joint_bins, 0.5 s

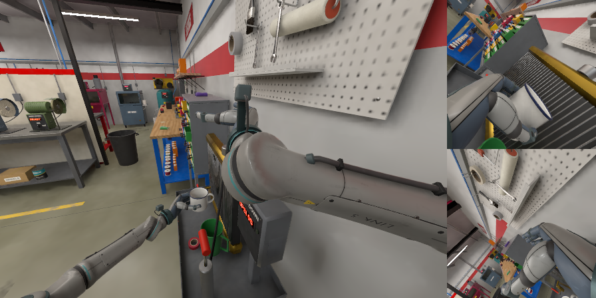R joints 125 28 98 110 11 84 -32, 521 99 756, 59 80 9, 80 -60 5, 93, tips 16 -10 122, 21 103 119, 4 105 123, -13 105 120, -28 102 98. L joints 49 57 118 75 33 -21 -42, 714 259 306, 44 -90 0, -90 -44 -1, 75, tips 12 -1 123, 21 -92 122, 4 -91 123, -13 -91 119, -28 -92 103. Torso joints 832. Head 11 23. Camera 141 18 821, 90 18 -39, 19 -98 0

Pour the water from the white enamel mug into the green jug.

128 128 128 128 128 128 128 255 128 128 128 128 128 128 128 128 128 128 128 128 128 128 128 117 85 144 69 120 97 84 165 128 129 128 128 127 128 128 128 128 128 128 128 128 131 129 128 128 128
